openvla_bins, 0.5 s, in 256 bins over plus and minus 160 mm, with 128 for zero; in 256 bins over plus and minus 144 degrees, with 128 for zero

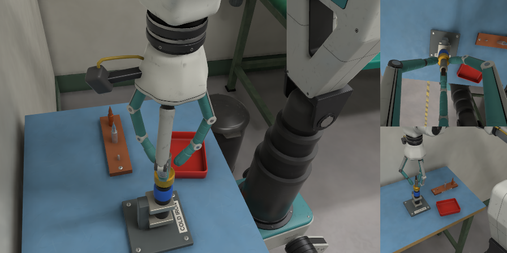R -35 53 494, -10 70 71, 9 -70 70, 25, tips 0 -19 199, 16 9 199, -17 10 199. Camera 565, 10 -70 -71

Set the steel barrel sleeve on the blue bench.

128 128 128 128 128 128 14 128 132 128 124 126 128 132 126 128
